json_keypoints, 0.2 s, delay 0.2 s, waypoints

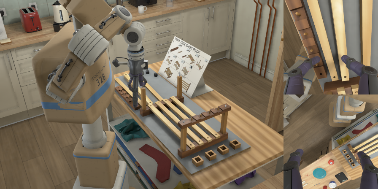R 284 -200 526, 0 0 -100, 0 100 0, 126, tips 0 -74 146, 0 74 147. L 139 538 92, 0 0 -100, 91 42 0, 50, tips 0 34 145, 0 -33 146. Base. Camera 476 -1215 1161, -15 84 -53, 99 14 -5
{"right": {"points": [283.8, -199.6, 646.1, 283.5, -272.6, 526.1, 283.7, -126.5, 526.1], "thumb": [0.0, -74.4, 146.1], "index": [0.0, 73.7, 146.7]}, "left": {"points": [139.1, 538.7, 212.2, 170.7, 553.1, 92.1, 107.2, 523.8, 92.2], "thumb": [0.0, 33.6, 145.4], "index": [0.0, -33.0, 146.5]}, "base": [0.0, 0.0, 0.000]}

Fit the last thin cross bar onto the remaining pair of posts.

{"right": {"points": [283.4, -199.7, 646.4, 283.2, -272.6, 526.3, 283.4, -126.5, 526.5], "index": [0.0, 73.6, 146.8]}, "left": {"points": [139.5, 538.9, 211.8, 171.2, 553.8, 91.7, 107.1, 523.5, 91.9], "thumb": [0.0, 34.1, 145.5], "index": [0.0, -33.9, 146.5]}, "base": [23.4, -17.7, 0.170]}
